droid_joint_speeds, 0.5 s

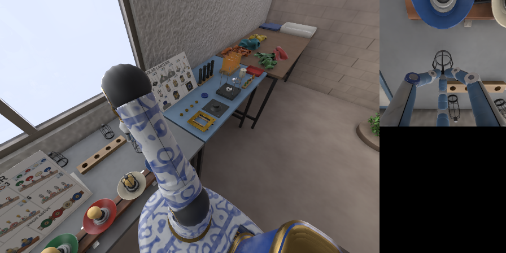R joints 11 30 -3 105 2 44 -74, 507 -106 962, 2 -1 -100, 51 86 0, 10, tips 0 -12 146, 11 6 145, -12 7 146. Torso joints 581. Base. Camera -11 90 1602, 40 -51 -76, -78 -62 0

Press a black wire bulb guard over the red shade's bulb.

[-0.34, -0.52, 0.07, 0.26, -0.07, 0.26, 0.44, 1.00, 0.000, 0.008, -0.005, -0.010, -0.004, -0.007, 0.010, -0.006, -0.006, 0.000, 0.000, 0.000, 0.000]
